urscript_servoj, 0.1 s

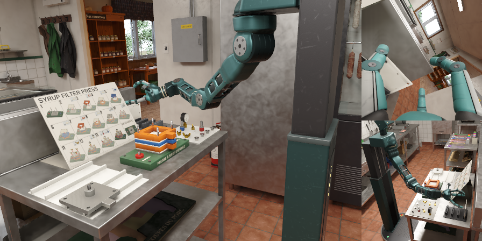R joints 29 46 57 66 -72 -4, 775 -191 187, 100 2 1, 2 -87 50, 115, tips 0 -84 153, 25 15 153, -73 42 152. Torso joints 665. Base. Camera -231 902 435, 53 -80 -27, -84 -54 -4
servoj([0.5058, 0.7955, 0.9894, 1.1536, -1.2581, -0.0761])
rq_move(57)
set_thumb([0.000, -0.084, 0.153])
set_index([0.025, 0.015, 0.153])
set_middle([-0.073, 0.042, 0.152])
set_torso([0.665])
set_base([0.000, 0.000, 0.0000])

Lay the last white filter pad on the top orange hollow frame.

servoj([0.5059, 0.7978, 1.0036, 1.1487, -1.2650, -0.0600])
rq_move(56)
set_thumb([0.000, -0.085, 0.152])
set_index([0.026, 0.015, 0.153])
set_torso([0.640])
